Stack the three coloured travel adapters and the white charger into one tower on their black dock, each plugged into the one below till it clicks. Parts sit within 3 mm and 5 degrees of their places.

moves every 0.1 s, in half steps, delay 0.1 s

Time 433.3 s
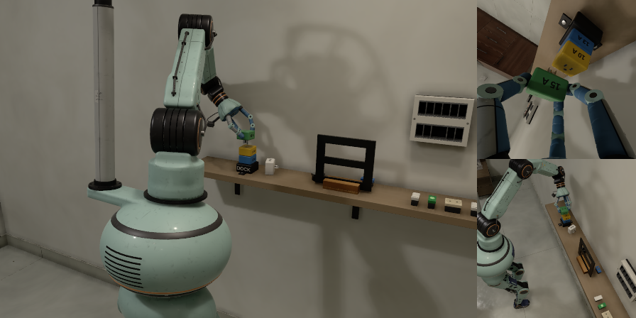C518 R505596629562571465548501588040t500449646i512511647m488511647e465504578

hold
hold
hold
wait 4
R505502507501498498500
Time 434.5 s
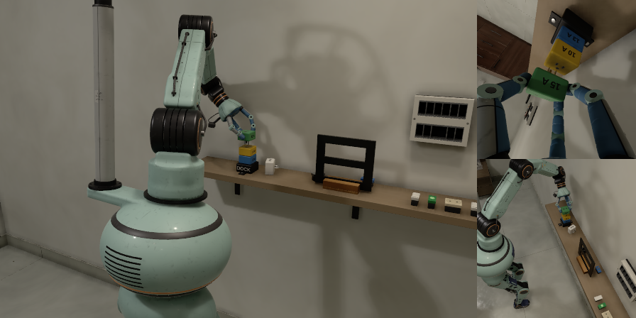C518 R507597632563571470547495588040t500449646i512511647m488511647e465504578

R503504508503498500500
R502504504
R502504501
hold
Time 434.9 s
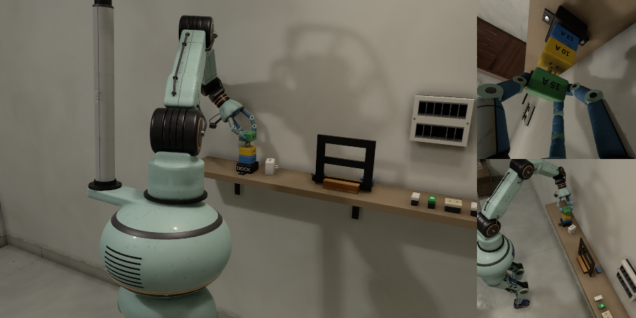C518 R507598633564572472546494589040t500449646i512511647m488511647e465505579

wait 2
R498500499
R497502500
R497504500
R500506500
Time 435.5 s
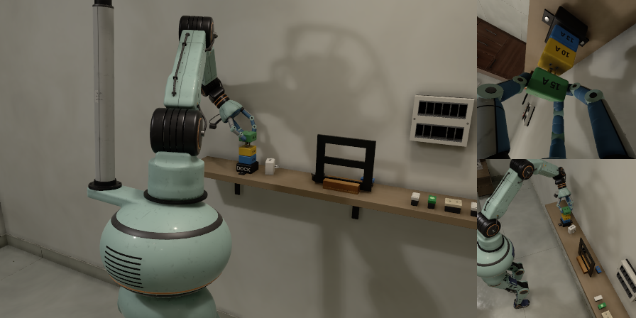C518 R507598633564572472546494589040t500449646i512511647m488511647e465505579

R500506500
R500506500
R500506500
R500506500
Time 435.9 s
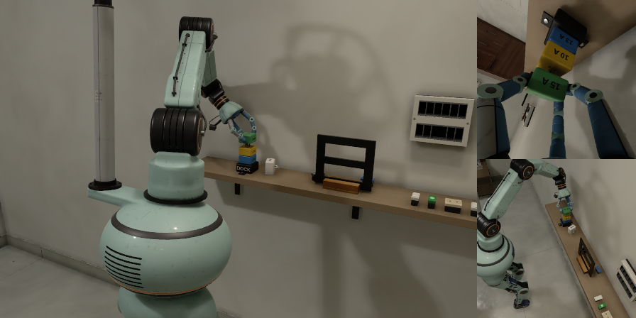C518 R507600633564572472546494589040t500449646i512511647m488511647e465506579

R500506500
R500506500
hold
hold
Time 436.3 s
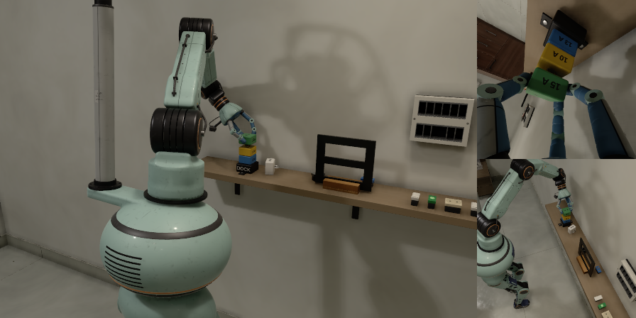C518 R507601633564572472546494589040t500449646i512511647m488511647e465506580

hold
R500504500t500508501i499493499m500492500
R500508500t500512500i499489498m500488499
R500510500t500516500i499486497m500484498
R498512499t500522498i500484496m502481496
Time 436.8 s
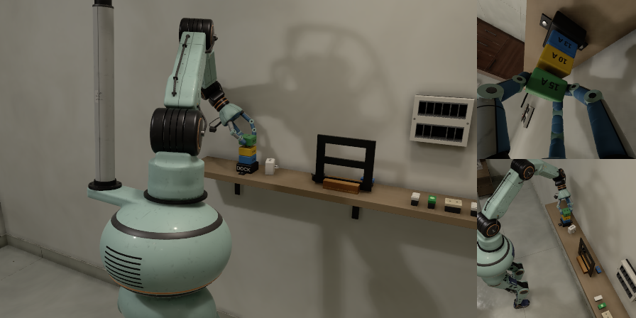C518 R507601633564572472546494589040t500447647i511510647m487510648e465506580

R497512500t500528496i502482496m504480494
R498514499t500534493i503480495m506480491
R498516499
R498516499503502500500
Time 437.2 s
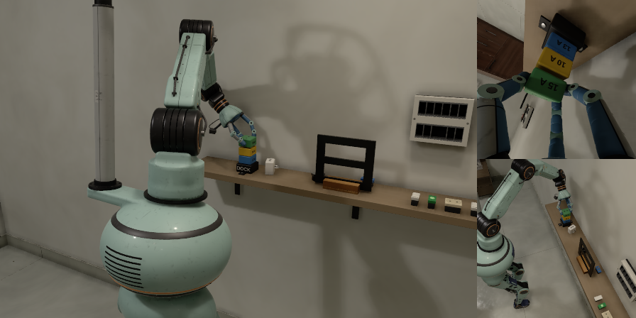C518 R507603634564571472546494589039t500447647i510509647m486508648e465507581

R498518499t500512498i503496500m504497498
R498518499t500517497i504495500m505496497
R500520500t500522496i505492500m507493496
R499518502t500525495i507487499m508488494
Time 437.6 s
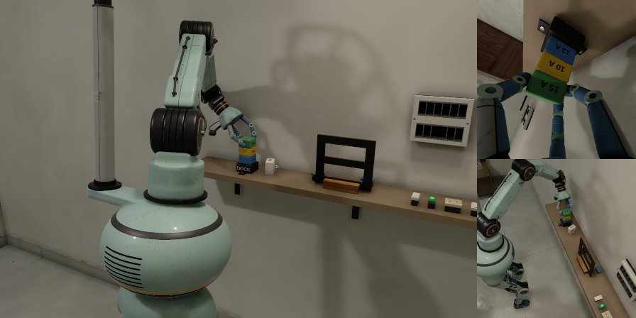C518 R507605633564571472546494588040t500449646i510511647m487512647e465509581

R499516502t500528495i508483499m508483494
Rt500531494i508482499m509479492
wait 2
R502508501t500507501i503492500m501491498
R503502500t500510501i504488499m502487497
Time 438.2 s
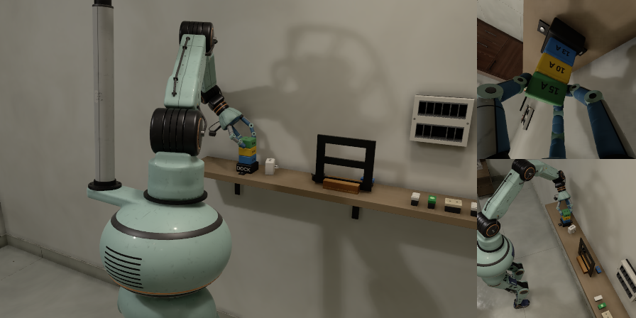C518 R507605633564571472546494589039t500449646i510511647m487511648e465509582

R503498500t500514501i505484498m503483495
R503498497t500520500i506482497m504481494
R501498496t500526497i505481496m504479492
Rt500533494i505481496m504478492
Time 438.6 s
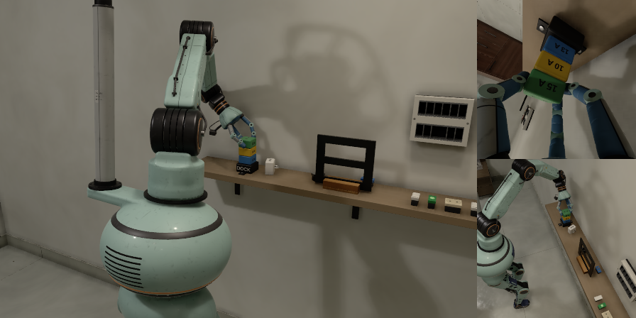C518 R507604634564572472547493588039t500446648i512508647m489508647e465508581

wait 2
Rt500480498i512507499m488507499
Rt500472495i510506498m490506498
Rt500466491i510506498m489506498
Rt500481495i509506499m489506499
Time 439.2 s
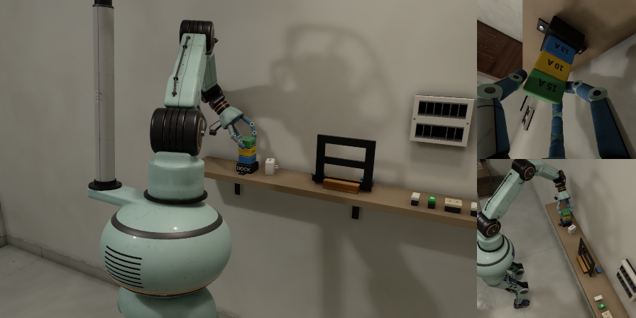C518 R507604633564572472547493588065t500426645i521512645m481513645e465508581

Rt500503502i503502501m496502501
Rt500514505i500500502m499499502
Rt500514504i497498502m502497502
Rt500508502
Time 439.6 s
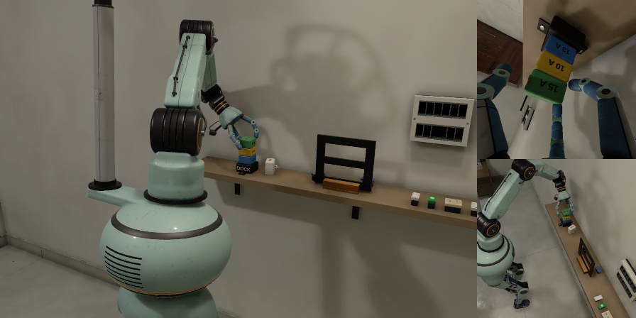C518 R507604633564572472546493588073t500425645i525515646m475515646e465508581

Rt500504501
hold
hold
R495494506
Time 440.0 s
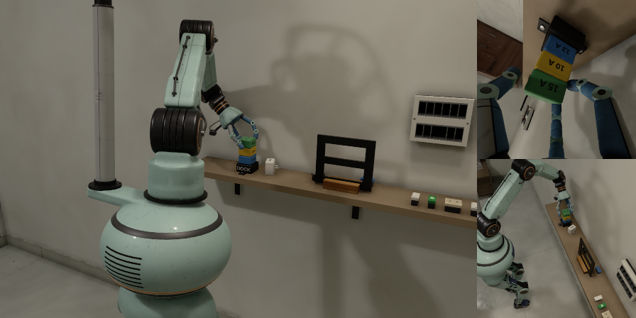C518 R507604633564572472546493588066t500430647i523514647m477513647e465508581

R487484509500500503500
R478466507503506508500
R473448498510514516500
R484440476516526530500
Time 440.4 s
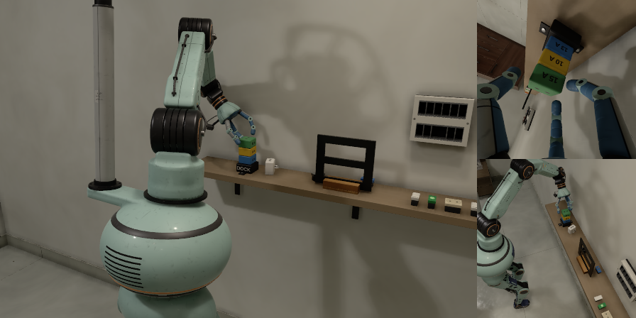C518 R503597634558577472551493586066t500431647i523513647m477513647e465504578

R504442453522536542500
R534458437525542551500
R557482428525544553500
R569512430527546552500
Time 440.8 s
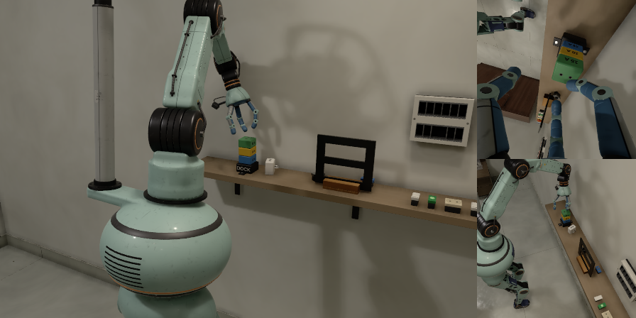C518 R507589622519595475575502566066t500431647i523513647m477513647e475491562

R574538439528544550500
R572560456526542546500
R565572474524536539500
R554572486519530533500
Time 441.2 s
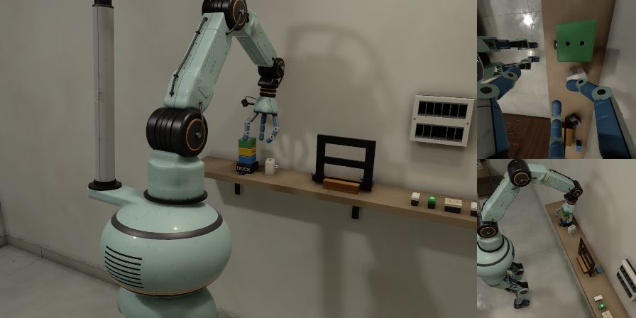C518 R520599613483598492587518545066t500431647i523513647m477513647e487490556

R543558493516524524500
R530540496511516515500
R515522497506508508500
R504508501
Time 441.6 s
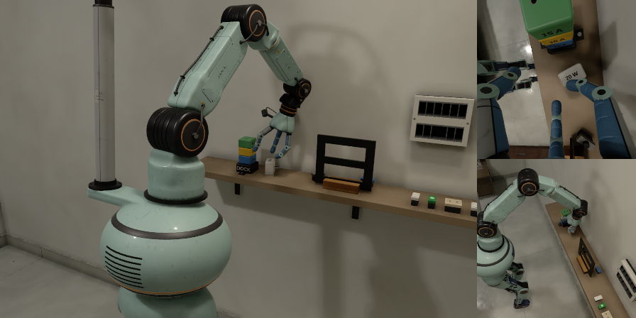C518 R528610612467594506590529533066t500431647i523513647m477513647e500498557

hold
hold
R498500499
Rt500511500i511506500m508495500
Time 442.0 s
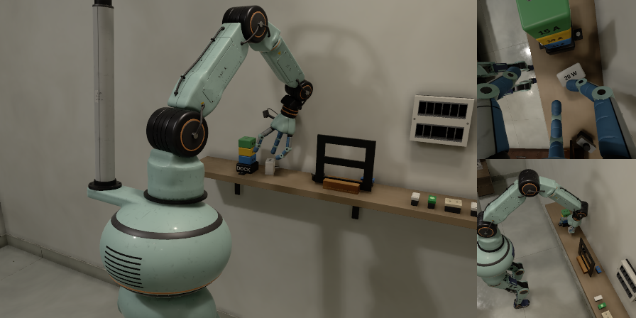C518 R528611612467594506590529533066t500431647i523513647m477513647e501499557

R500500500t500537500i521512502m512493500
Rt500530503i525514502m511493499
Rt500524502i525514500m507496499
Rt500523500i522513498
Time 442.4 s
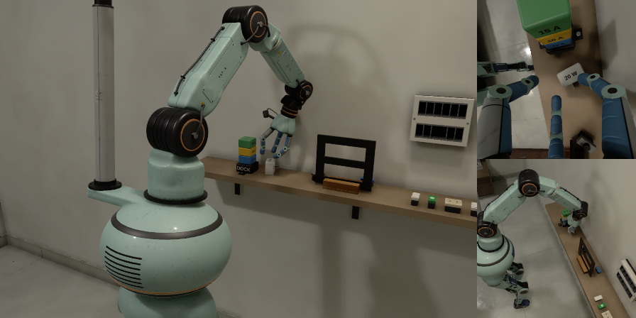C518 R528611612467594506590529533054t500464649i548528649m488506647e501499557

Rt500524497i517510497
Ri510506498
Rt500508498
hold
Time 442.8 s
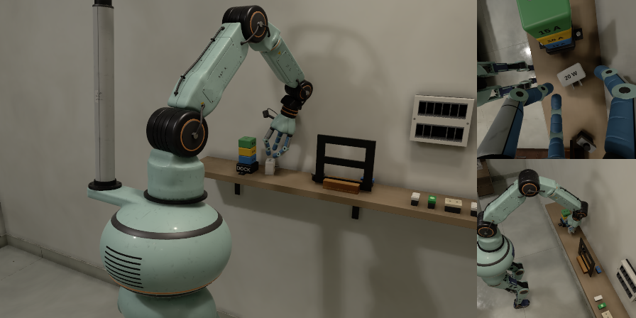C518 R528611612467594506590529533050t500487647i564537647m489506646e501499557

Rt500501500
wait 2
R498512499
R496522499
R494528500
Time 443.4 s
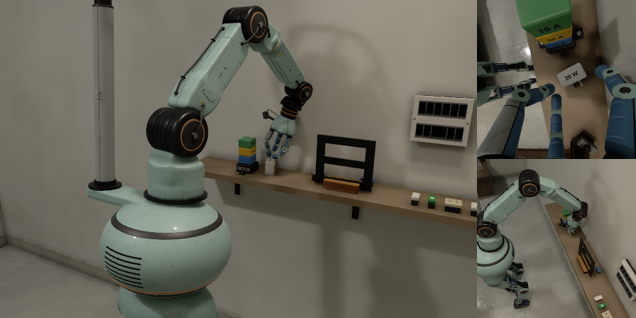C518 R527613611467594506590529533050t500488647i564537647m490506646e502500558

R496530499
R496530499
R496528502
R495528503
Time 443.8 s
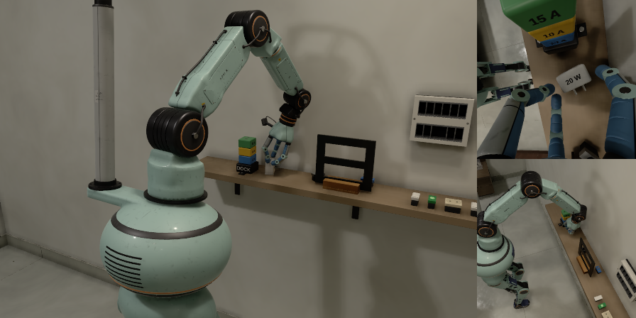C518 R526619612467594506590530533050t500488647i564537647m490506646e503503560

R496528505
R498522506
R499518504
R497514503
